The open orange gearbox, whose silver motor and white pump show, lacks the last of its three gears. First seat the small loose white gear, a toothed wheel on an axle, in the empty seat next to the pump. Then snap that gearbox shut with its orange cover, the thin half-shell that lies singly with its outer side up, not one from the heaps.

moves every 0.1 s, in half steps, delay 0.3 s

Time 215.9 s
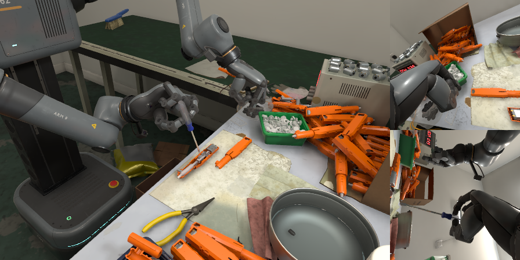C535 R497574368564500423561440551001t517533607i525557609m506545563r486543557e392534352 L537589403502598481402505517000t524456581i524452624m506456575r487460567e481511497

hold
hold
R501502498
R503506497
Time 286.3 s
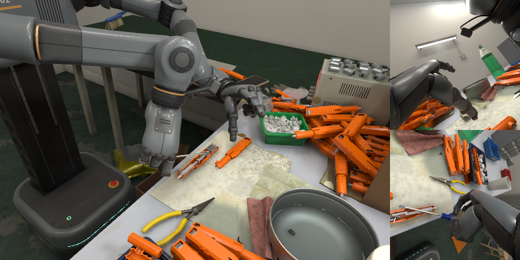C535 R483596355476592531500532405001t516533607i525556608m506545563r486543557e404530363 L532583376527553420468584545073t533514621i530390621m506460565r487462559e480549503

R525536470493500478500e494518492
R518536477493502483500
R511534485495502490500
R506528494
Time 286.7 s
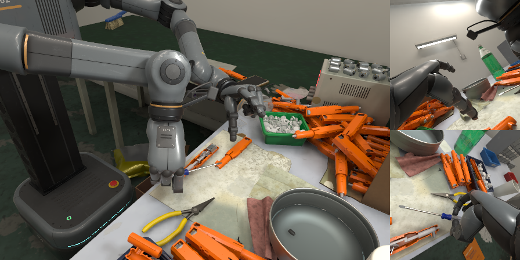C535 R490602347494597524505524403001t516533607i525556608m506545563r486543557e401532361 L532584376527553420468584545073t533514621i530390621m506460565r487462559e480549503

R503516499
hold
Rt502506498
hold
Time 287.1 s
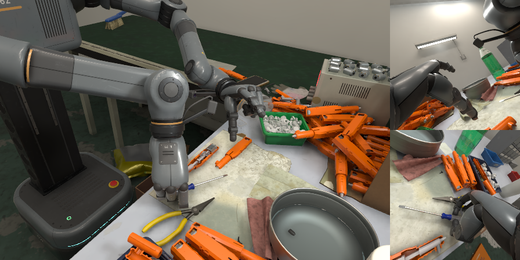C535 R492608345498598522505522403001t516533607i525556608m506545563r486543557e401536361 L532584376527553420468584545073t533514621i530390621m506460565r487462559e480549503

hold
R500500500
R500502500
R500506500
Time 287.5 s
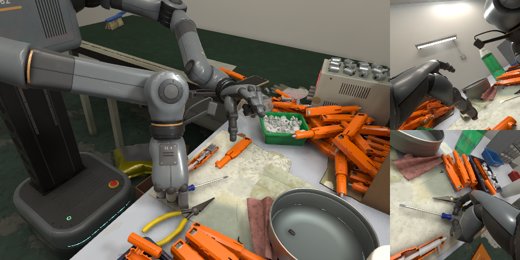C535 R492608345498598522505522403001t516533607i525556608m506545563r486543557e401536361 L532584376527553420468584545073t533514621i530390621m506460565r487462559e480549503

R500506500
R500504500
R500504500
R500504500
R500504500
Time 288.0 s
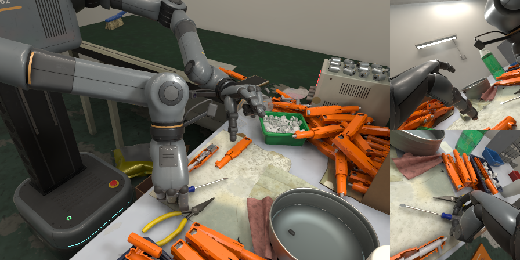C535 R492609345498598522505522403001t516533607i525556608m506545563r486543557e402537362 L532584376527553420468584545073t533514621i530390621m506460565r487462559e480549503

R500500500
hold
hold
hold
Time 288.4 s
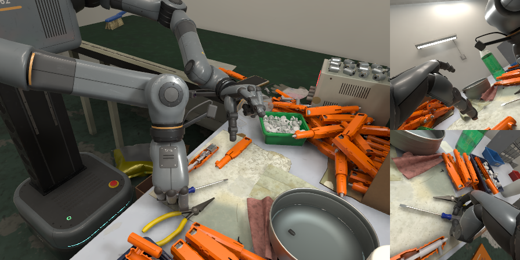C535 R492610345498598521505521402001t516533607i525556608m506545563r486543557e402537362 L532583376527553420468584545073t533514621i530390621m506460565r487462559e480549503

hold
hold
Rt502504499i500496498
Rt500501500i500499500
Rt500499500i500501500
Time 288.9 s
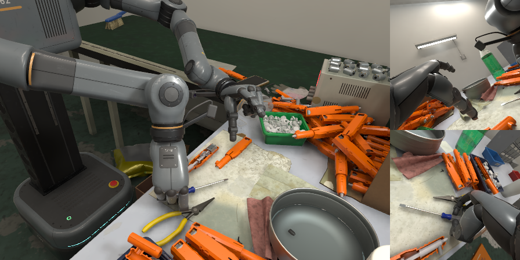C535 R492610345498598521505522402001t516533607i525556608m506545563r486543557e402537362 L532584376527553420468584545073t533514621i530390621m506460565r487462559e480549503

Rt500498500i500502500
Rt500498500i500503500
Rt500497500i500503500
Rt500495500i501508500m500499503r500499503
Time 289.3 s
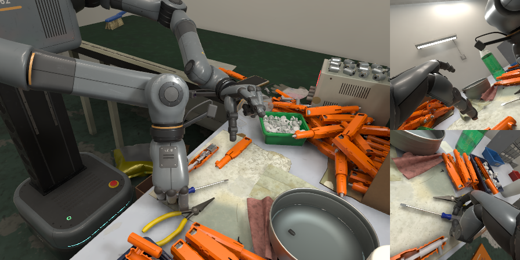C535 R492610345498598522505522402003t516532608i525557609m506545563r486543557e402537362 L532583376527553420468584545073t533514621i530390621m506460565r487462559e480549503

Rt501497500i501508500m500500506r500499505
Rt501499500i501508500m500500506r500499505
Ri501506501m500500506r500499505
Rm500500505r500499505
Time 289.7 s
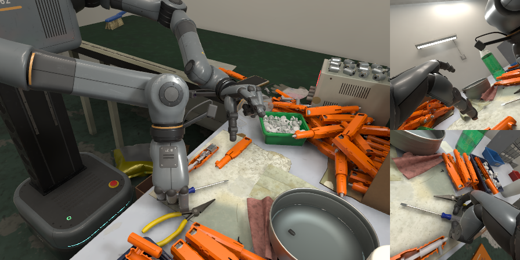C535 R492610345498598521505522402010t517527607i525563608m506544566r487542559e402537362 L532583376527553420468584545073t533514621i530390621m506460565r487462559e480549503

Rm500499505r500499504
Ri500501501
hold
Ri500500501r500500501
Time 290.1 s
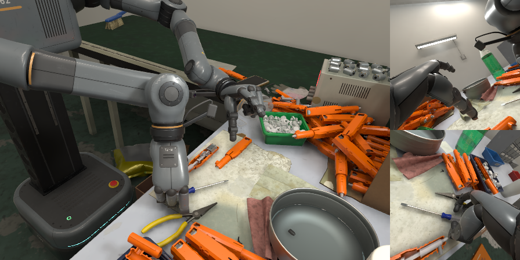C535 R492610345498598521505521402012t517528607i526567608m506544573r487541565e402537362 L532583376527553420468584545073t533514621i530390621m506460565r487462559e480549503

R500496500i500500501
R500484500i500499501
R500472500500498500500
R499468502498494499500i500498500
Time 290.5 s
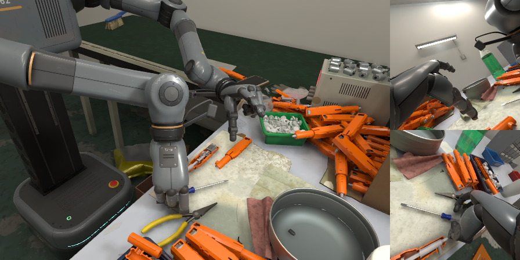C535 R492610345498598521505521402011t517528607i526567609m506543575r487540566e402537362 L532583376527553420468584545073t533514621i530390621m506460565r487462559e480549503

R499472502494488498500
R499476502489480496500
R497480501487474496500
R499480502484472497500
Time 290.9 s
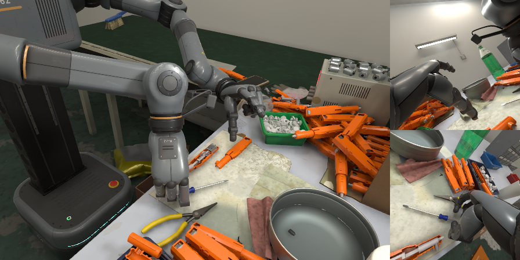C535 R492603345498598519510519402010t517528607i526565609m506543575r487540567e400534359 L532583376527553420468584545073t533514621i530390621m506460565r487462559e480549503

R499480502484472497500
R499482502484470497500
R497486501489476496500e480484483
R499492502494488498500
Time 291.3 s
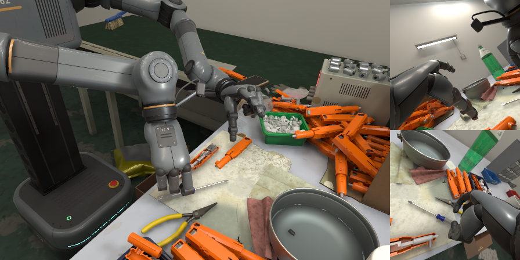C535 R492599345498600507531507405010t517528607i526565609m506543575r487540567e395531355 L532583376527553420468584545073t533514621i530390621m506460565r487462559e480549503

R500498500498496499500
hold
hold
Rt500500501i500500501
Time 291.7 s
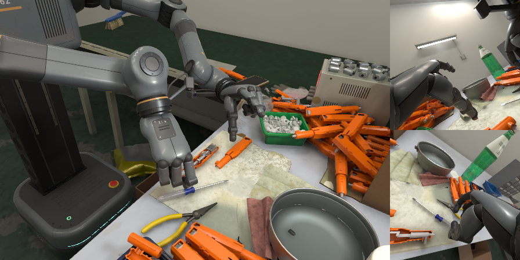C535 R492597345500600501542501409010t517528607i526565609m506543575r487540567e393529353 L532583376527553420468584545073t533514621i530390621m506460565r487462559e480549503

Rt500496505i500507508m500501508
Rt499482514i502522515m500511529
Rt499468515i503534513m500538546
Rt500469509i503531505m500560539
Rt501477501i502517500m500546521
Ri501507498m500527502
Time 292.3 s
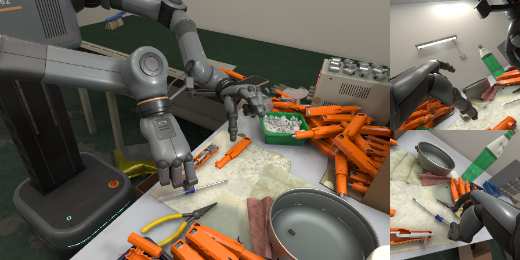C535 R492597345500600501542501409030t516518618i527580622m506547594r487540567e393529353 L532584376527553420468584545073t533514621i530390621m506460565r487462559e480549503

Rt500494498m500512499
Rm500507499
Rm500504500
Rt500499500
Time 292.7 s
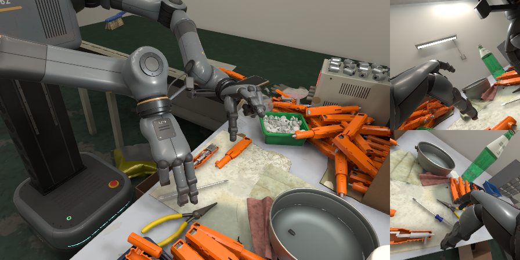C535 R492597345500600501542501409096t517489623i529603624m506601625r487540567e393529353 L532584376527553420468584545073t533514621i530390621m506460565r487462559e480549503

hold
hold
hold
Rt500502501i500500499m500498500
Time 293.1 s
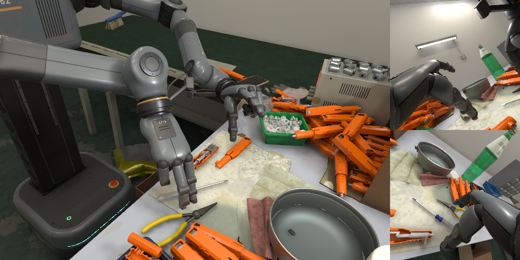C535 R492597345500600501542501409096t517487622i529602625m506607624r487540567e393529353 L532584376527553420468584545073t533514621i530390621m506460565r487462559e480549503

R500500500498500499500t500507502i499494500m500492500
R500502500498502499500t500511502i499490500m500488500
R500502500498502499500t500510501m500488500
R500502500t500512500i499492499m500488500
R499502502498500499500t500510499i499491499m500488500
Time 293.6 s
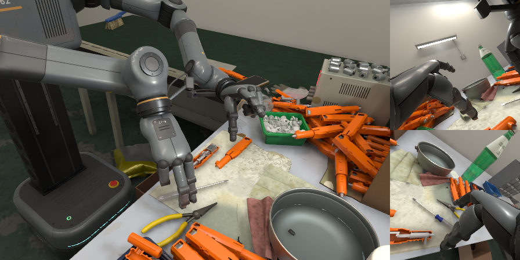C535 R492597345500600501542501409092t517491623i528597626m506602624r487540567e393529353 L532584376527553420468584545073t533514621i530390621m506460565r487462559e480549503

R497504501t500511500i499490500m500488500
R498504499498502499500t500512500i499488500m500488500
Rt500512500i499488500m500488500
R500502500498502499500t500510500i499488500m500488500
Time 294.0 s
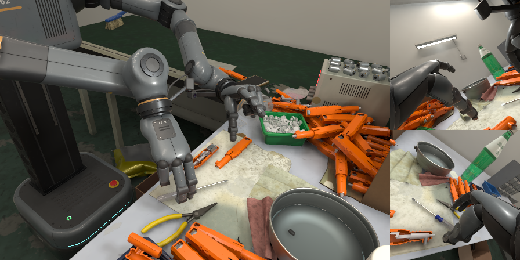C535 R492597345500600499541499409064t517506623i527585625m506586624r487540567e393529353 L532584376527553420468584545073t533514621i530390621m506460565r487462559e480549503

Rt500509500i499495500m500495500
R499502502498500499500t500509500i500495500m500495500
R499502502t500502499
R500502500498500499500t501512497i499490498m500491498r500500498
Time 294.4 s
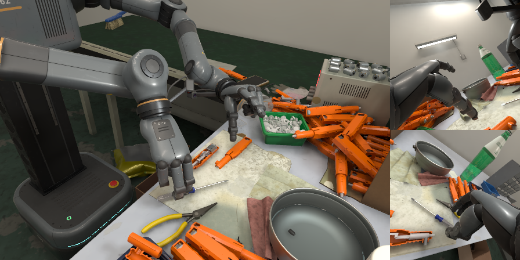C535 R492598345501600498540498408039t517517624i526572625m506573625r487540567e393529353 L532584376527553420468584545073t533514621i530390621m506460565r487462559e480549503

R500502500498502499500t500502500i500499500m500498500r500499500
R498504499498502499500t501510499i500495499m500496499r500500499
Rt499497502i500504501m500503501r500500501
R500502500498502499500t499497501
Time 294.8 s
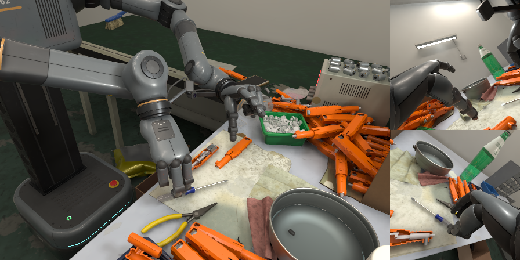C535 R492598345501600497539497408021t517528622i525564624m506565624r487540566e393530353 L532584376527553420468584545073t533514621i530390621m506460565r487462559e480549503

Rt499495501
R499502502498500499500
R499502502499500497500
R498502499499502497500
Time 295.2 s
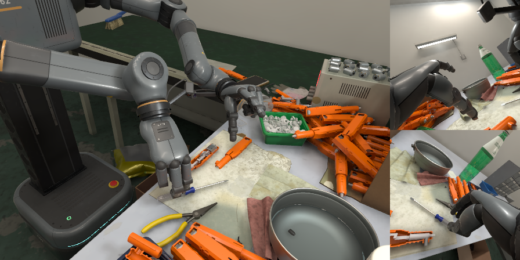C535 R492599345502600496538495408023t517527624i525567625m506567624r487540567e394530353 L532584376527553420468584545073t533514621i530390621m506460565r487462559e480549503

R498502499498502499500
hold
R500502500498500499500
hold
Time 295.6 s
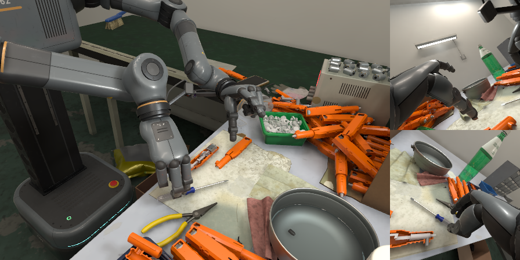C535 R491599345503600494537494407025t517526624i525567625m506568625r487540567e393531353 L532584376527553420468584545073t533514621i530390621m506460565r487462559e480549503

hold
hold
R502506501
R502514501
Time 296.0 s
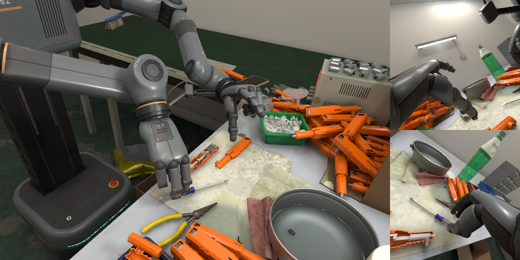C535 R491600345503600493537493407025t517526624i525567625m506568625r487540567e393531353 L532584376527553420468584545073t533514621i530390621m506460565r487462559e480549503

R500518500
R501516498
R501516498
R500514500
R500508500
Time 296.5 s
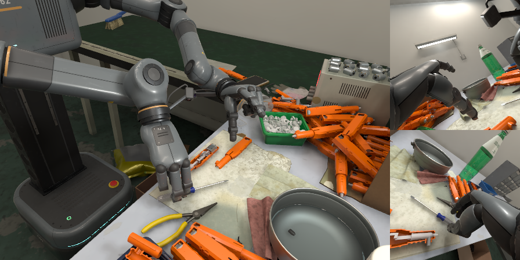C535 R492602345503600493537493407025t517526624i525567625m506568625r487540567e394532354 L532584376527553420468584545073t533514621i530390621m506460565r487462559e480549503

R500504500
hold
hold
hold
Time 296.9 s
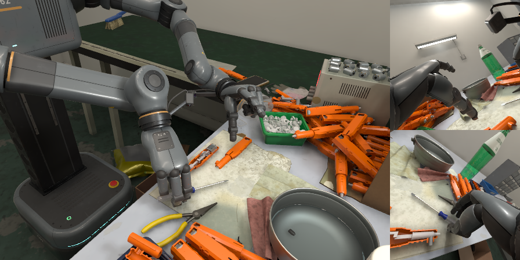C535 R492605345503600493537493407025t517526624i525567625m506568625r487540567e394534354 L532584376527553420468584545073t533514621i530390621m506460565r487462559e480549503

R500500500
R500502500
R500504500
R500506500
R500500500
hold
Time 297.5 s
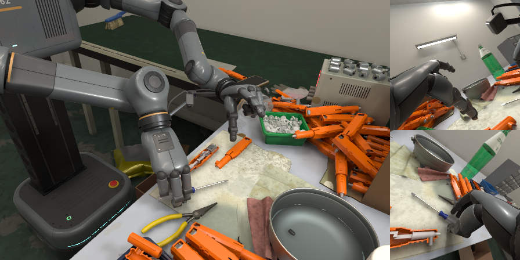C535 R492606345503600493537493407025t517526624i525567625m506568625r487540567e394534354 L532584376527553420468584545073t533514621i530390621m506460565r487462559e480549503

hold
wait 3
R501502498507500504500
R501502498513500506500
hold
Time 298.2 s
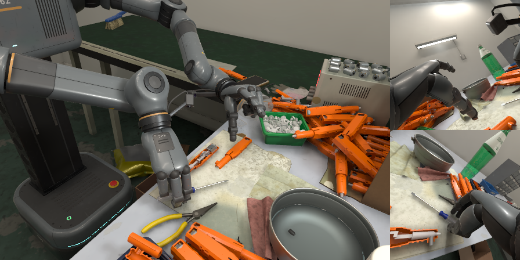C535 R492606345503600493537493407025t517526624i525567625m506568625r487540567e394534354 L532584376527553420468584545073t533514621i530390621m506460565r487462559e480549503

R500500500
R500500500
hold
Rt500504500i500497500m500497500
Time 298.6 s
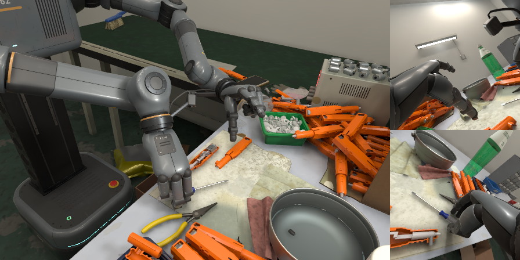C535 R492606345500600499537499407025t517526624i525567625m506568625r487540567e394534354 L532583376527553420468584545073t533514621i530390621m506460565r487462559e480549503

R500502500t500506500i499494500m500495500
Rt500506500m500495500
Rt500506500i500495500m500495500
Rt501505499i500497499m500498499
Rt502515495i499492497m500493497r500500498
Rt502517494i499491497m500492497r500500497
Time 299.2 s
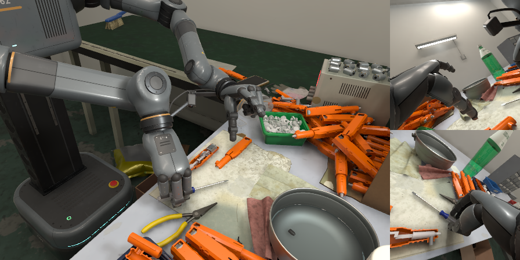C535 R492606345500600499537499407015t516531624i525561625m506562625r487540567e395534354 L532583376527553420468584545073t533514621i530390621m506460565r487462559e480549503

Rt501509498i500495499m500496499
Rt500504499i500497499m500499500r500500497
hold
Rr500501498
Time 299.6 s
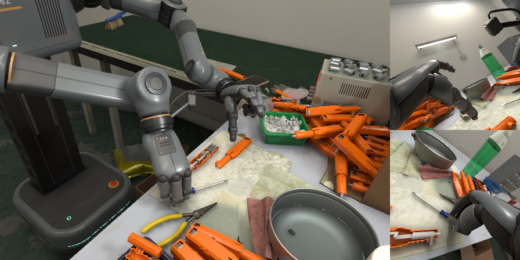C535 R492606345500600499537499407008t517535623i525559624m506559624r487540564e395534354 L532583376527553420468584545073t533514621i530390621m506460565r487462559e480549503

hold
hold
hold
hold
Rr500500501
hold
hold
Rm500498499r500499501
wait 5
R500496500
R500490500
R500486500
R500486500i500498500m500499500
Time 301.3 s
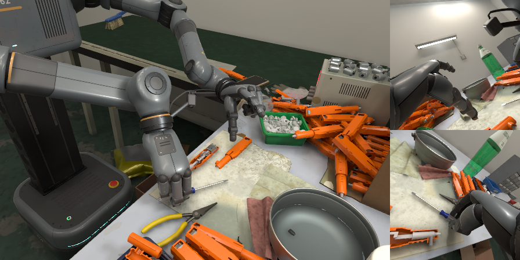C535 R492606345500600499537499407009t517534623i525559624m506560624r487540563e395534354 L532583376527553420468584545073t533514621i530390621m506460565r487462559e480549503

hold
Rt501502499i500499500
Rt500497502i500501501m500500501r500500504
Rt500502500i500499500m500499500r500500503
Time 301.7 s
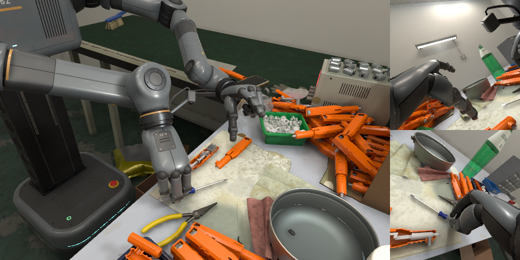C535 R492603345500600499537499407002t517539622i524557623m506558623r487540563e394533354 L532583376527553420468584545073t533514621i530390621m506460565r487462559e480549503

Rt500495502i500502501m500501501r500500503
Rt500502500i500499500m500499500
R500494500t500497501i500501501m500501501
R500484500t500504499i500498499m500498499
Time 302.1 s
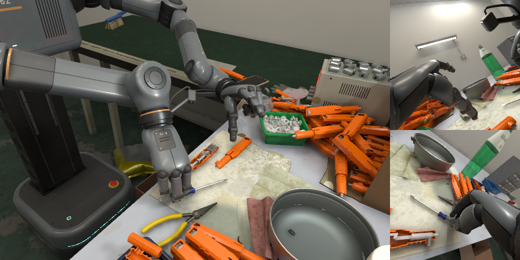C535 R492603345500600499537499407003t517538623i524557624m506558624r487540566e394533354 L532584376527553420468584545073t533514621i530390621m506460565r487462559e480549503

R500480500500510500500t500499500i500501500m500499500
R500484500502522501500
R502490501504530501500t500498501i500501501
R500492500504532501500
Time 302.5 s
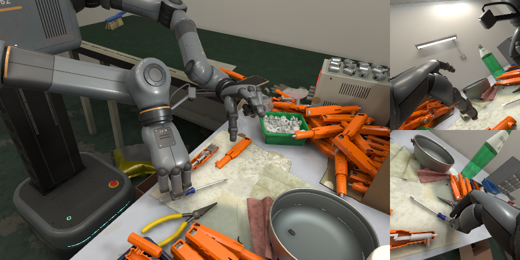C535 R492601345500600499536499407002t517538623i524556624m506557624r487540567e394533354 L532584376527553420468584545073t533514621i530390621m506460565r487462559e480549503

R500494500502524501500
R500498500
hold
hold
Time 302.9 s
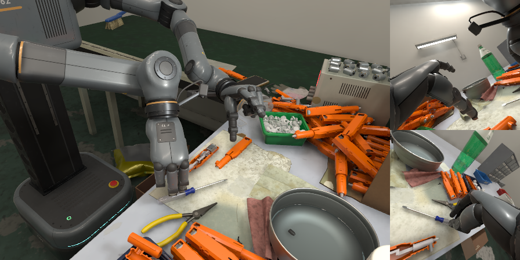C535 R492599345500600501514501401004t517537624i524557625m506557624r487540567e399533358 L532584376527553420468584545073t533514621i530390621m506460565r487462559e480549503

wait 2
Rt500497501i501504501m500499499
Rt499485502i501518503m500491491
Rt499468502i503534502m500484473
Rt500458498i504540498m500487463
Rt501464496i503531496m500496463
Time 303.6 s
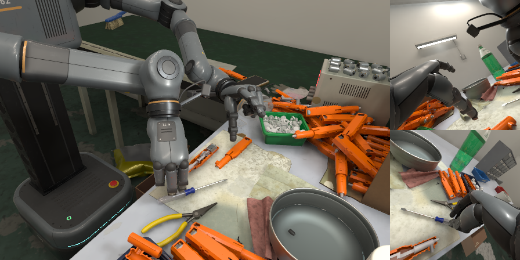C535 R492599345499600501513501401007t517535624i525559626m506556623r487540567e399533359 L532584376527553420468584545073t533514621i530390621m506460565r487462559e480549503

Rm500501479
hold
Rm500501496
Rt499500500i500496501
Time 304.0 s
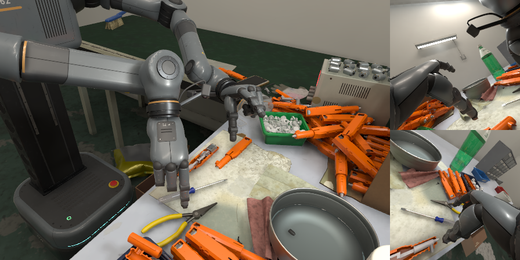C535 R492599345499600501513501401064t517492623i529602625m506542581r487540567e399533359 L532584376527553420468584545073t533514621i530390621m506460565r487462559e480549503

Rt500506502i499489501
Rt500511502i499485500
Rt500511501i499488497
Rt500511499i499489490
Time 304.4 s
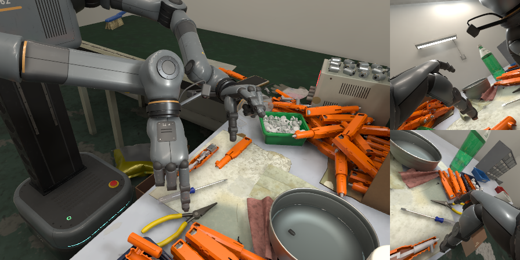C535 R492599345499600501513501401069t517487622i529603624m506543575r487540567e399533359 L532584376527553420468584545073t533514621i530390621m506460565r487462559e480549503

Rt500510494i499488485
Rt500512488i499489488
Rt500512485i499490493
Rt500510489i499490498
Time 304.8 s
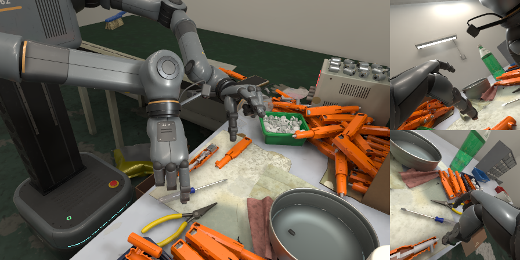C535 R492599345499600501513501401046t517502623i527584619m506543575r487540567e399533359 L532584376527553420468584545073t533514621i530390621m506460565r487462559e480549503

Rt500510495i499495500
Rt500510498i500495500
Rt500504499
Rt500502500
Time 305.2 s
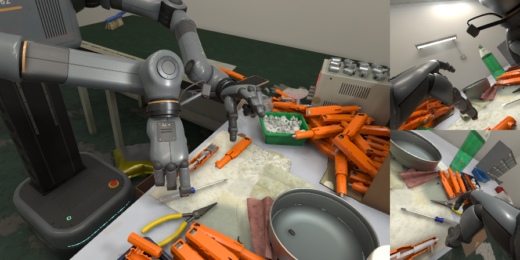C535 R492599345499600501513501401024t517516608i526570609m506543575r487540567e399533359 L532584376527553420468584545073t533514621i530390621m506460565r487462559e480549503

Rt500501500i500499500
Rt500503500
Rt500500499i500499500
Rt500504499i499495498m500500499r500500498
Rt500501500i500499500m500500501r500500499
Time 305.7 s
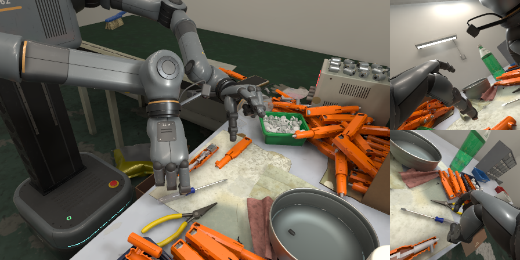C535 R492599345499600501513501401016t517524608i526567609m506543575r487540567e399533359 L532584376527553420468584545073t533514621i530390621m506460565r487462559e480549503

Rt500504500i500497499m500500499
Rt500500501i500503501m500500501r500500501
R500502500
hold
R500502500t500499500
R500502500
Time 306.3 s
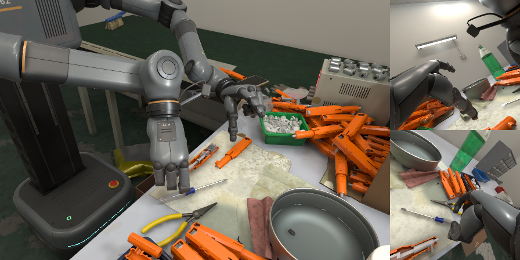C535 R492599345499600501513501401011t517527608i526565608m506543575r487540566e399533359 L532584376527553420468584545073t533514621i530390621m506460565r487462559e480549503

hold
R500502500
R500504500
R500504500
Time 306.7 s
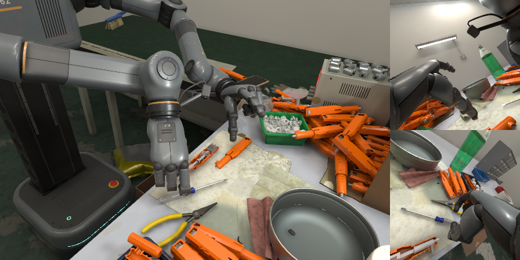C535 R492600345499600501513501401013t517526608i526567609m506543575r487540567e399533359 L532584376527553420468584545073t533514621i530390621m506460565r487462559e480549503

R500502500
R500504500
R500504500
R500504500
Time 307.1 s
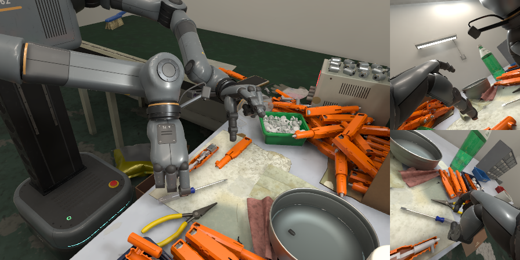C535 R492600345499600501513501401013t517526608i526567609m506543575r487540567e399534359 L532584376527553420468584545073t533514621i530390621m506460565r487462559e480549503

R500504500
R500504500
R500504500
R499506502
